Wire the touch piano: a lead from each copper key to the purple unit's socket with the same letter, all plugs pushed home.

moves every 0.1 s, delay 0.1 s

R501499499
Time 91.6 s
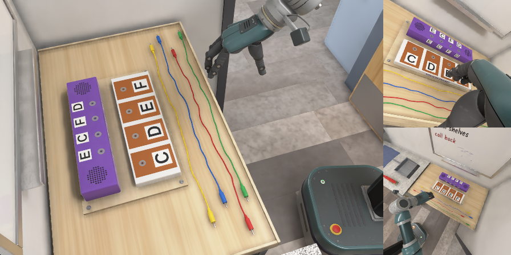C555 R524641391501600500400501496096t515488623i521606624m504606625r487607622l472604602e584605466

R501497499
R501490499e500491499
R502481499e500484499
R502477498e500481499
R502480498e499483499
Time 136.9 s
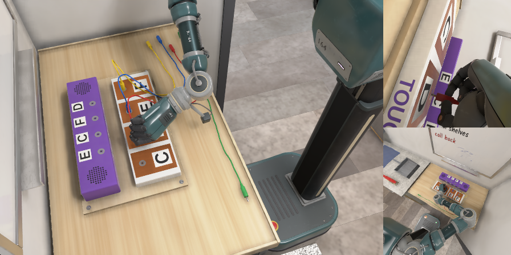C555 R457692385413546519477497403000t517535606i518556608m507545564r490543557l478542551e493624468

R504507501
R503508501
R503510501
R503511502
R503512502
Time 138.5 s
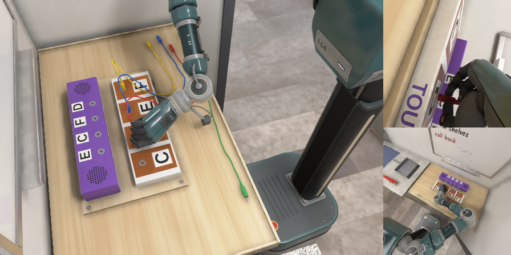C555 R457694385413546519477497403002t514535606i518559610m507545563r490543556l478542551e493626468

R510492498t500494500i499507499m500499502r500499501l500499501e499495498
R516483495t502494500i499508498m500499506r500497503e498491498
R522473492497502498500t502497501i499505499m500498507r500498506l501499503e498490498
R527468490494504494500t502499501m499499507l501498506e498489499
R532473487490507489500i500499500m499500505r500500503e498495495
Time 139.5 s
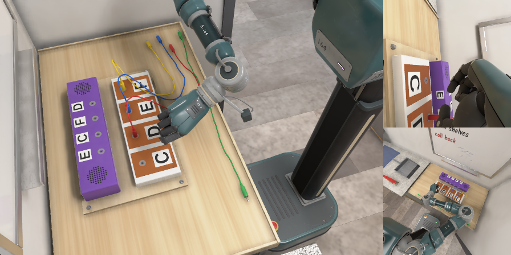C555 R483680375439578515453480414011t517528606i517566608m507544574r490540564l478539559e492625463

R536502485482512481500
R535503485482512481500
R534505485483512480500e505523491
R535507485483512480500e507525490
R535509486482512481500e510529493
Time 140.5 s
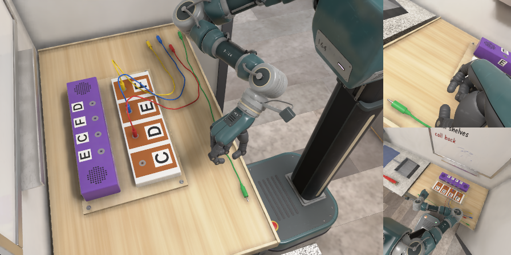C555 R522689359502595468409489460011t517529606i517565608m507544574r490540566l479539560e500654454

R524516491488508487500
R517512493492506491500
R509506496496503495500
hold
hold
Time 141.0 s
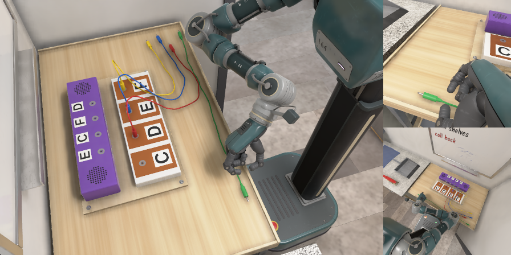C555 R532695354514587452404500472011t517529606i517565608m507544574r490540566l479539560e509667455

R500504493
R499509486
R498513481501500500500
R498514481
R500514485501500501500e502503488
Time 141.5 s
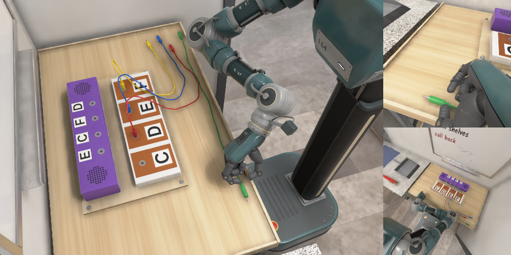C555 R531700348514587453404501472011t517529606i517565608m507544574r490540566l479539560e510669450

R502513491e501502493
R501510496
R499507499
R496504498
R492502497
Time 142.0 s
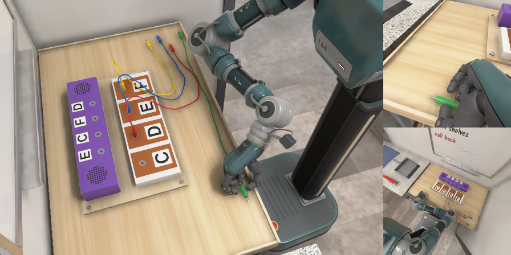C555 R530705345514587453404500472011t517528606i517565608m507544574r490540566l479539560e511669448

R490503497
R490504497t500503500i501497500
Rt500505500i501495500
R500502499i501495500
R503500500i501495500
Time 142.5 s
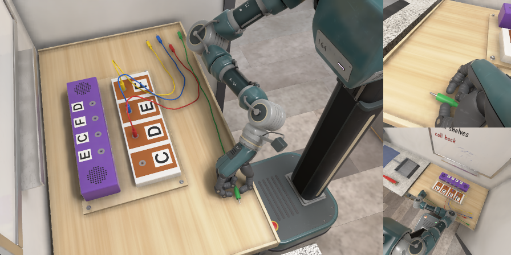C555 R526706344514587454404500472006t518532606i518562608m507544574r490540566l479539560e510669449

Ri500495500
Rt500502500i500495500
Rt499500500i500499500
Rt500501498i500497498l500500499
R501499499t500504497i501495496m500500497r500500497l500500497
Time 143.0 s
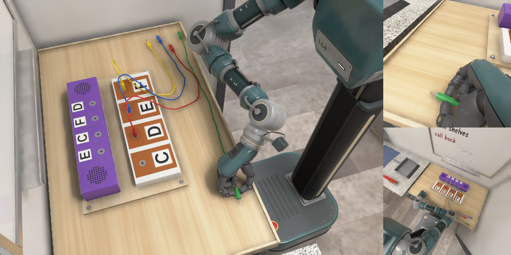C555 R527706344514587453404500472003t518533607i519557609m507544574r490540566l479539560e510669449

R501491500t501507496i501493495
R500481500501499501500m500500497r500500497l501500497e492491496
R497476501504497504500t501505498i501494498m500500497r500500497l501501498e488485492
R495475501506496507500t501502500i501496499m500500497r500500497l501501498e486482490
R493476501508495508500t500502500i500497499m500500497r500500497l500500498
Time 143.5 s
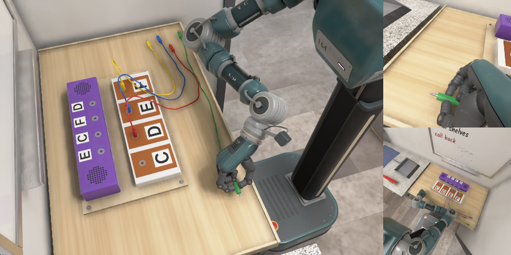C555 R525697345510590458405496469000t518535606i519556608m507544569r490540561l479540555e506664446

R492479501508494508500m500500497r500501498l500500498
R494484501507495507500m500500497
R496489501505496505500l500501499
R499495500503498503500r499501499
hold
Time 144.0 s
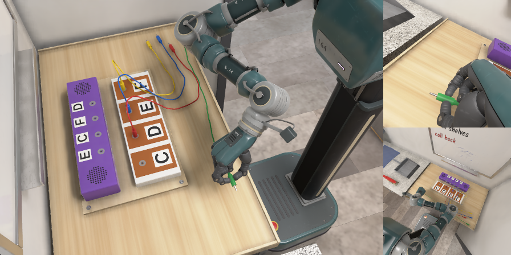C555 R521690346504595468409491461001t518534606i518556608m507544565r490541559l479541553e502657443

R501500499
hold
R500499500
R495497501503498504500
R488494503507495508500
R480492504512492511500e487476498
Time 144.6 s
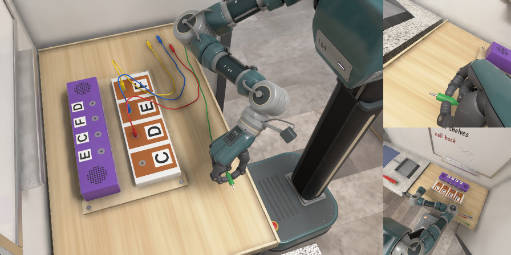C555 R518689347499596473411487457001t518534606i518556608m507544565r490541558l478541553e500654442

R475491506515490514500e485469498
R472490507516489517500e486469499
R471491507516488517500e488469500
R471492507517488517500
R470492508517488518500
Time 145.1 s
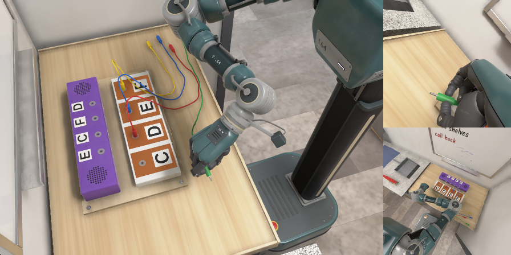C555 R502684351474597499427479435001t518534606i518556608m507544565r490541558l478541553e493638441

R471493508517488518500i501496498
R471494508517488518500t501503498r500501499
R471495508517489517500e494475503
R470496509517489517500m500501499l500500499e495475504
R470497509517488517500e497479504
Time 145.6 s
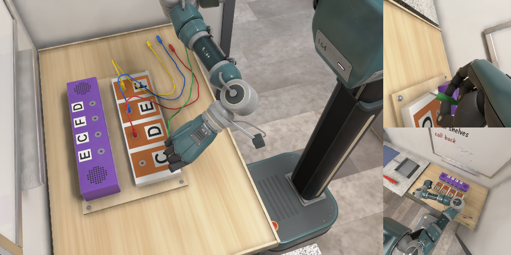C555 R484680357443580518450483415001t518534606i519556608m507544565r490542558l478541553e490625442

R471497509516488518500e498482505
R471498510516488518500e498483507
R471501510517488517500e499486505
R473508508515489515500e499491505
R478515506512491512500
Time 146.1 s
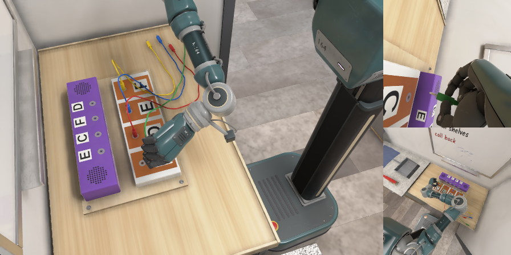C555 R467680362418553522473499404001t518534606i519556608m507545564r490542557l478541552e489617445

R488520504507495507500
R498520501
R502514499
R502505499
hold
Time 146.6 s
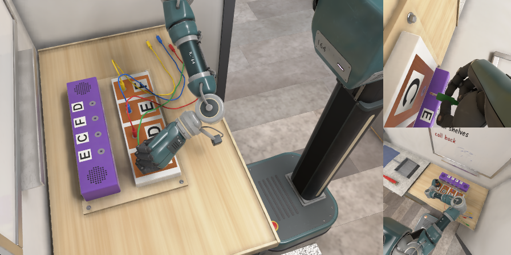C555 R463688363414546521477503403001t518534606i519556608m507545564r490542557l478541552e489621444

hold
R501501500
R501504500
R501505500
R501504500
R501503500
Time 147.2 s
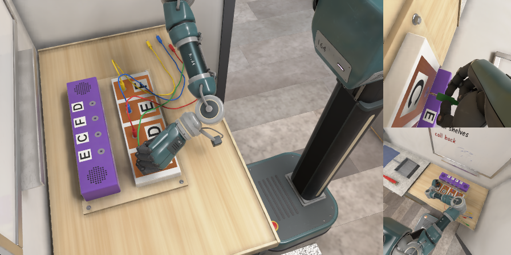C555 R463689363414546521477503403001t518534606i519556608m507545564r490542557l478541552e490622444

R501503500
R501503500
R502503499
hold
hold
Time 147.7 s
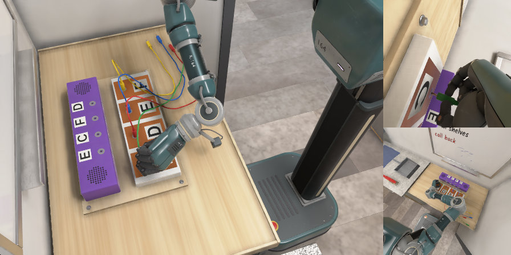C555 R463691363414546521477503403001t518534606i519556608m507545564r490542557l478541552e490623444

hold
hold
R501501500t500506497i501493496m500500501l501500501
Rt501510495i502489493
R502503501t501512494i502488492m500500499l500501500e500499499
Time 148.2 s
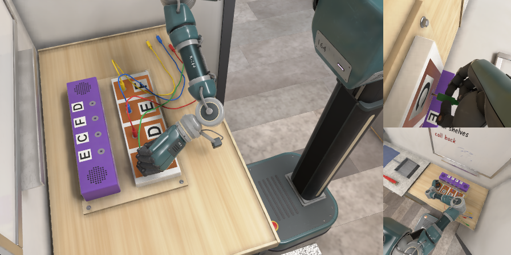C555 R463691363414546521478503403001t518535605i519556608m507545565r490542557l478541552e490624444

R503505502t501514493i503485491r500501499l500501499
R503507502t502516491i503483488
R503508502t503518490i502480485l500500499
R502507502t504520488i504478483m500500499r500500499
R503509501t505522486i506477481
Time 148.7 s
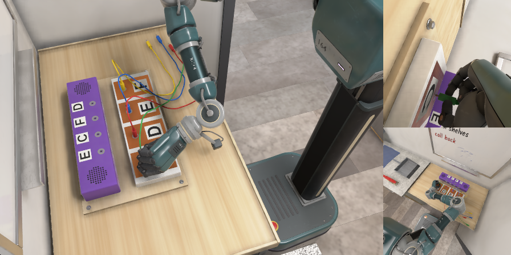C555 R464693364414546521477502403000t516536605i518557608m507545563r490543557l478542551e490624444

R503511502
R503512502
R504514503
R505512503
hold
